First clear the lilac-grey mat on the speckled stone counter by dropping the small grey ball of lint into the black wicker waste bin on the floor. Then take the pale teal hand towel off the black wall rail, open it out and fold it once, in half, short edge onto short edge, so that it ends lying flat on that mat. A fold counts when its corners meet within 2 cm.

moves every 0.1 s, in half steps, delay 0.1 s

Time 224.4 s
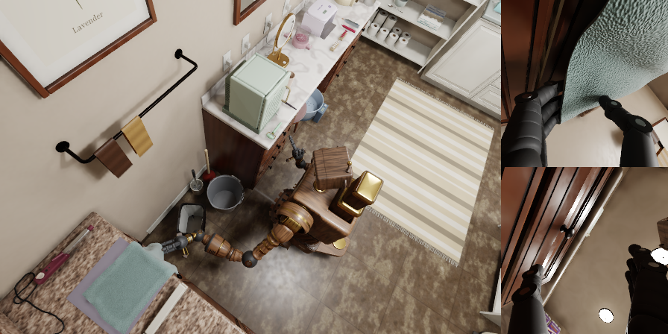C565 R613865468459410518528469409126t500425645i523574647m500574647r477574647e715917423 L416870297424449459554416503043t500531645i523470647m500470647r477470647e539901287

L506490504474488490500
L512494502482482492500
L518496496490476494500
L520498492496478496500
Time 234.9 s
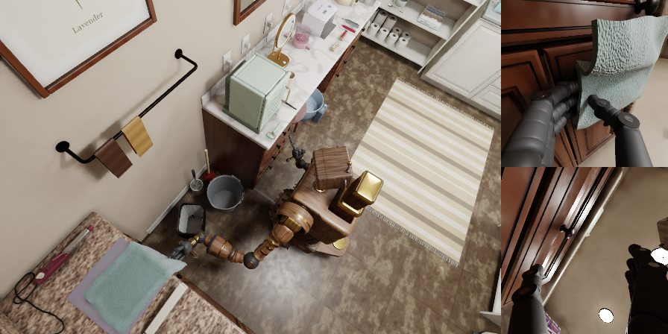C565 R613865468459410518528469409126t500425645i523574647m500574647r477574647e715917423 L427876285438450439518416551008t500513645i523489647m500488647r477488647e541902286

Lt500477488i500512495m500511495r500512495
Lt500482491i500508497r500508497
Lt500486493i500504499m500511497r500503499
Lt500489495i500501500m500510498r500500501
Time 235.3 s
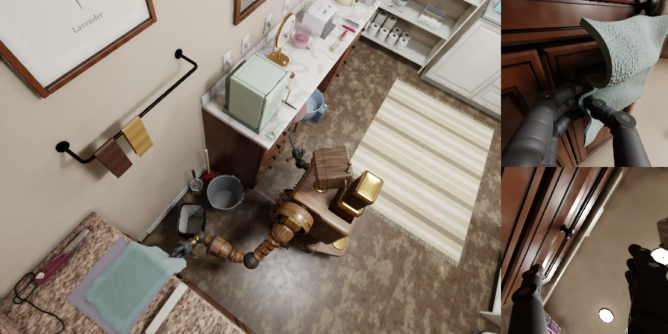C565 R613865468459410518528469409126t500425645i523574647m500574647r477574647e715917423 L427876284438450439518416551001t500506642i523497643m500487646r477498643e541902286

Lt500492496i500500501m500509498r500498501
Lt500494498i500499501m500508498r500498501
Lt500497499i500498501m500506499r500498502
Lt500498500i500498501m500505499r500497502
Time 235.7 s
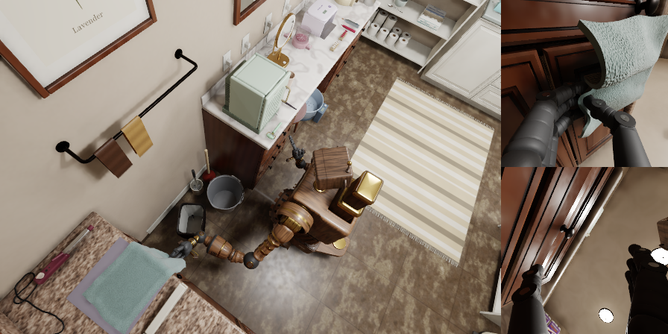C565 R613865468459410518528469409126t500425645i523574647m500574647r477574647e715917423 L427876284438450439518416551002t500507643i523496645m500487647r477496644e541902286

Lt500499500i500498501
Lt500499500
hold
Lt500501500i500499500m500504499
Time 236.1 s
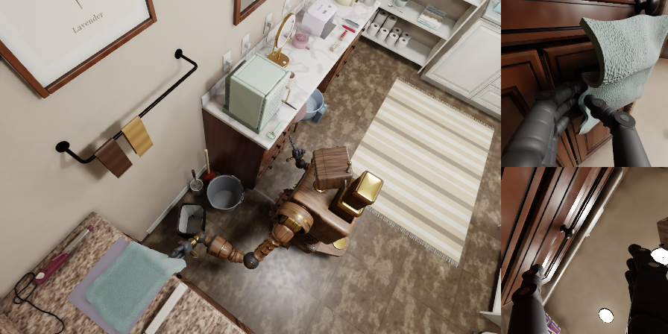C565 R613865468459410518528469409126t500425645i523574647m500574647r477574647e715917423 L427876284438450439518416551002t500508644i523494646m500488647r477493646e541902286

hold
Lr500499500
hold
hold
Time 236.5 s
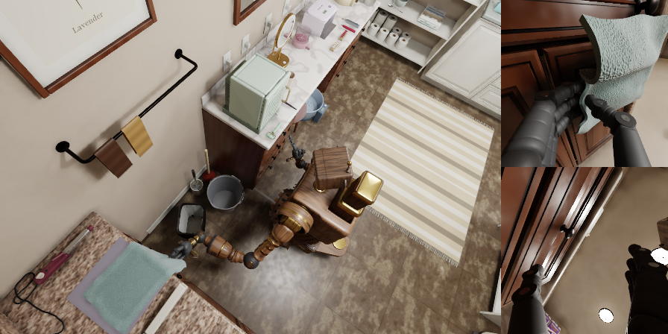C565 R613865468459410518528469409126t500425645i523574647m500574647r477574647e715917423 L427876284438450439518416551003t500509644i523493646m500489647r477493646e541902286

hold
Lm500502499
hold
L500498502500500502500
L500490514502500504500
L498482526506498508500
L495476538510498510500i500499500
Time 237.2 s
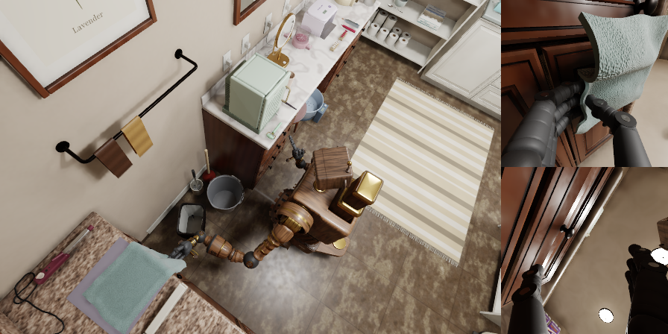C565 R613865468459410518528469409126t500425645i523574647m500574647r477574647e715917423 L426875286439450439519416550003t500509644i523493646m500489647r477492646e541903287

L495476542512498510500
L497474544510498512500
L495474542510498512500
L495476538508498510500
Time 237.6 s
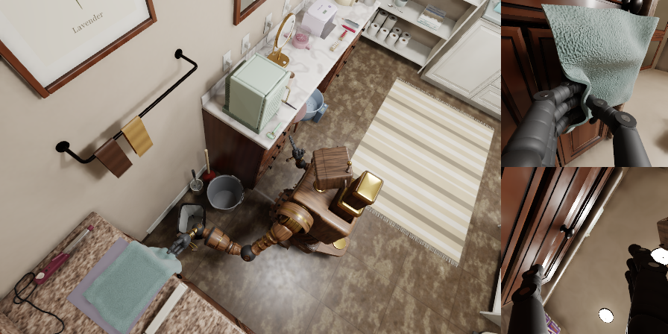C565 R613865468459410518528469409126t500425645i523574647m500574647r477574647e715917423 L426870294444450434525414544003t500509644i523493646m500489647r477492646e537906298

L497480530506498508500
L498490516504498506500
hold
L500500500
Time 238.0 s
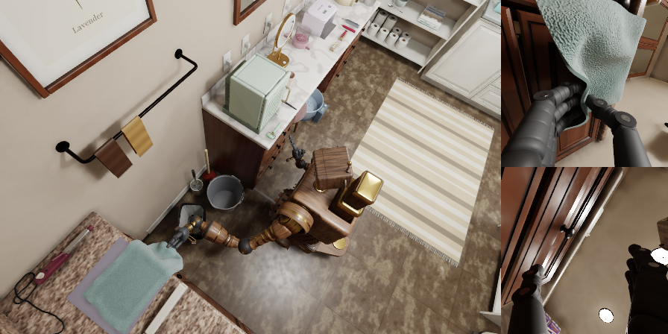C565 R613865468459410518528469409126t500425645i523574647m500574647r477574647e715917423 L425866300448450431530414540003t500509644i523492646m500489647r477492646e533907307

hold
hold
hold
hold
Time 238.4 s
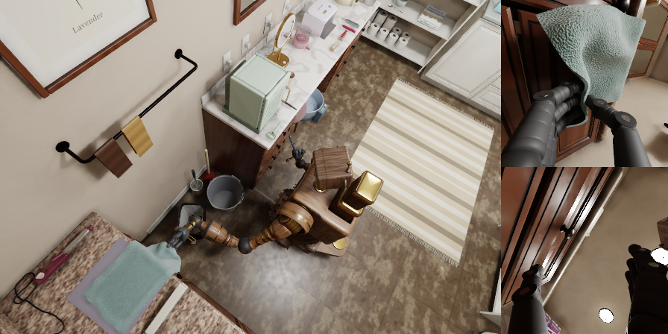C565 R613865468459410518528469409126t500425645i523574647m500574647r477574647e715917423 L425866301449450431530414540003t500509644i523492646m500489647r477492646e533907307

hold
hold
hold
hold
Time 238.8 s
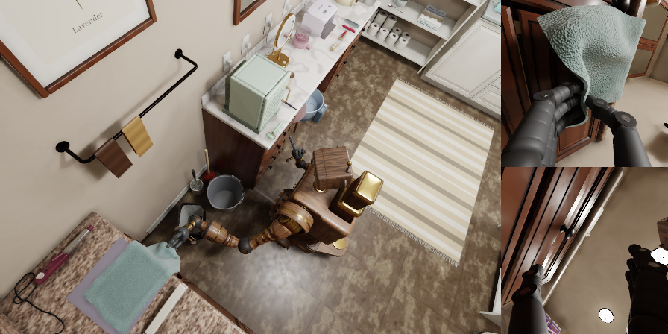C565 R613865468459410518528469409126t500425645i523574647m500574647r477574647e715917423 L425866301448450431530414540003t500509644i523492646m500489647r477492646e533907307

hold
R500496500 L500496500
R500490500e500492500 L500490500e500492500
R500482500e500482498 L500482500e500482500
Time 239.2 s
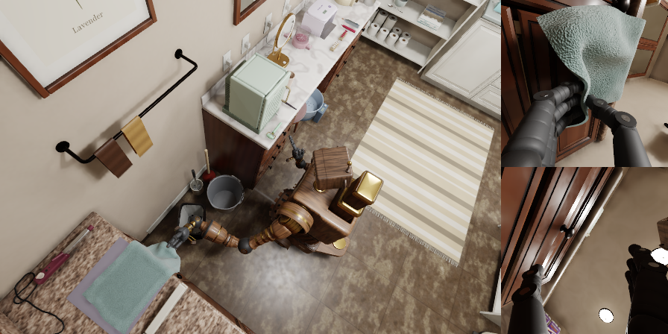C565 R613864468459410518528469409126t500425645i523574647m500574647r477574647e715917423 L425866301448450431530414540003t500509644i523492646m500489647r477492646e533907307

R502474500e500472498 L502474500e500474500
R502468500e500466498 L502466500e500466500
R500460500e500460500 L500458500e500460500
R500452500e502458502 L500452500e498456498
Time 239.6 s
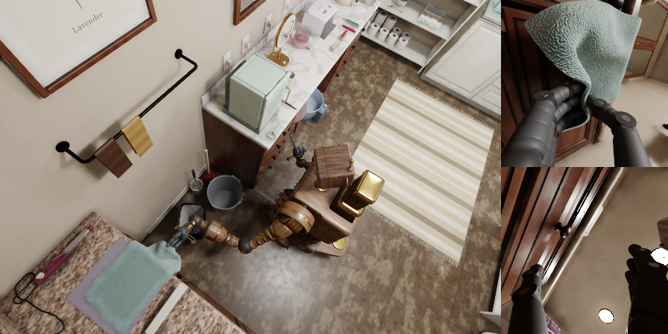C565 R613859468460410518528469409126t500425645i523574647m500574647r477574647e715911423 L425860301449449431530414540003t500509644i523492646m500489647r477492646e533902307

R500446500e502458506 L500448500e498456498
R500452500e502458502 L500452500e498458498
R500456498e500458500 L500456500e500458498
R500458500e500458500 L500458500e500458498
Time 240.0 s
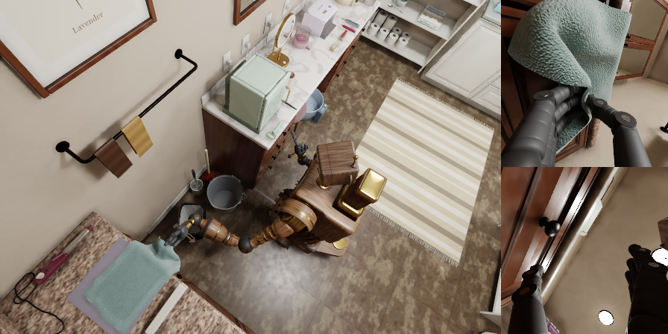C565 R613848468459410518528469409126t500425645i523574647m500574647r477574647e716902424 L425850301448450431530414540003t500509644i523492646m500489647r477492646e533892307

R502458500e500458500 L500458500e500458498
R502460500e500458500 L500460500e500460500
R500460500e500460500 L500458500e500460500
R500460500e500460500 L500460500e500460498
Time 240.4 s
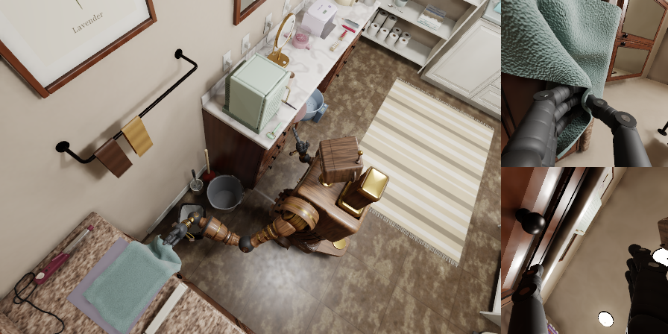C565 R613839468459410518528469409126t500425645i523574647m500574647r477574647e716893424 L425841301448450431530414540003t500509644i523492646m500489647r477492646e533883307

R500460500e500460498 L502460498e500460498
R500458500e500458500 L502460498e500460498
R500460500e500458498 L500458500e500458500
R502458500e500458498 L500456500e500458500
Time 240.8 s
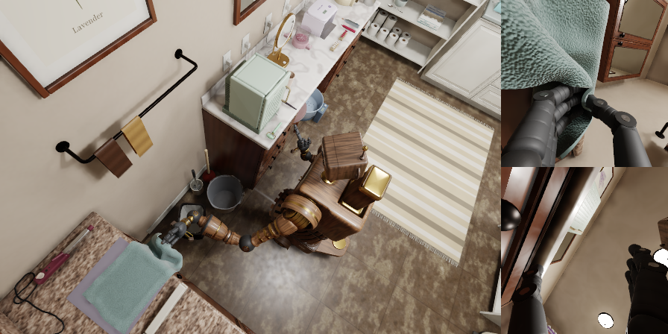C565 R613830468459410518528469409126t500425645i523574647m500574647r477574647e716884424 L425832300448450431530414540003t500509644i523492646m500489647r477492646e533874307

R502460500e500458498 L500458500e500458500
R500458500e500458500 L500458500e500458500
R500456500e500458500 L500458500e500458500
R500456500e500458500 L500458500e500458500
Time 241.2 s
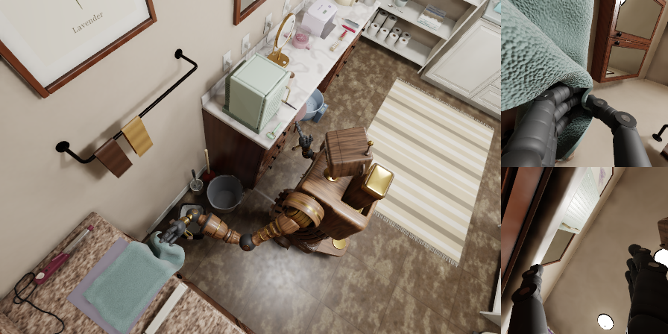C565 R613821468459410518528469409126t500425645i523574647m500574647r477574647e716875424 L425823300448450431530414540003t500509644i523492646m500489647r477492646e533865307

R500458500e500458498 L500458500e500458500
R500458500e500458500 L500456500e500458500
R500460500e500458498 L500458500e500458500
R500458500e500458500 L500456500e500458500
